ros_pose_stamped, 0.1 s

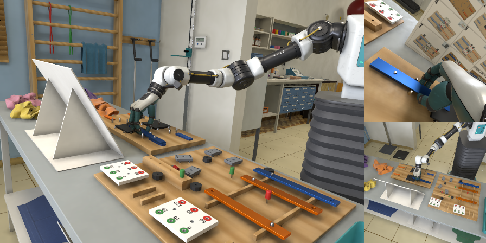R 484 -674 42, 4 5 -100, 94 -34 2, 19, tips 16 29 124, 24 63 125, 6 62 125, -10 43 56, -22 42 51. Base. Camera 1225 -93 315, -85 -48 -24, -50 86 7
pose: {position: {x: 0.4839, y: -0.6735, z: 0.0417}, orientation: {x: -0.818, y: -0.575, z: -0.031, w: 0.007}}
gripper: {position: 0.0188}
thumb: {thumb_x: 0.0160, thumb_y: 0.0288, thumb_z: 0.1239}
index: {index_x: 0.0240, index_y: 0.0627, index_z: 0.1254}
middle: {middle_x: 0.0059, middle_y: 0.0625, middle_z: 0.1251}
ring: {ring_x: -0.0104, ring_y: 0.0428, ring_z: 0.0558}
little: {little_x: -0.0219, little_y: 0.0416, little_z: 0.0513}
base: {forward: 0.0000, left: 0.0000, turn_left: 0.000}

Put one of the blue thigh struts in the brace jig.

pose: {position: {x: 0.4839, y: -0.6736, z: 0.0380}, orientation: {x: -0.818, y: -0.575, z: -0.031, w: 0.007}}
gripper: {position: 0.0043}
thumb: {thumb_x: 0.0176, thumb_y: 0.0479, thumb_z: 0.1179}
index: {index_x: 0.0225, index_y: 0.0527, index_z: 0.1223}
middle: {middle_x: 0.0056, middle_y: 0.0536, middle_z: 0.1210}
ring: {ring_x: -0.0107, ring_y: 0.0431, ring_z: 0.0553}
little: {little_x: -0.0213, little_y: 0.0412, little_z: 0.0518}
